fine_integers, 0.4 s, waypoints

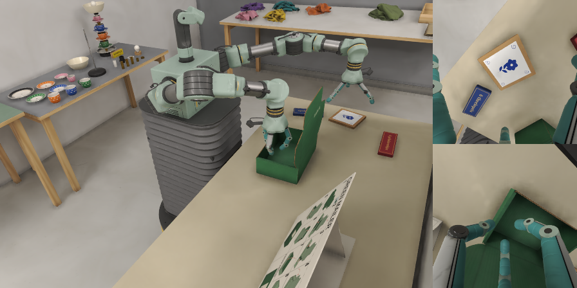R 494 -115 140, 0 1 -100, -6 100 1, 40, tips 0 -28 146, 24 14 146, -24 14 146. L 625 430 114, 0 -1 -100, 98 -22 0, 142, tips 0 109 128, 95 -55 129, -92 -53 133. Base. Camera 904 -1035 878, -49 66 -58, 84 54 -8
49424,-11492,13980,-999,31396,139,3991,0,-2816,14625,2439,1394,14618,-2383,1392,14606,62528,43020,11424,24482,19625,-79,14210,0,10918,12780,9538,-5540,12911,-9243,-5319,13264,0,0,0

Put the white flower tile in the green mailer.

49417,-11563,13980,-999,31393,156,4104,0,-2853,14606,2506,1393,14553,-2409,1398,14562,62528,43020,7424,24483,19625,-82,14210,0,9690,13712,8328,-4839,13721,-8424,-4890,13690,5,5,1
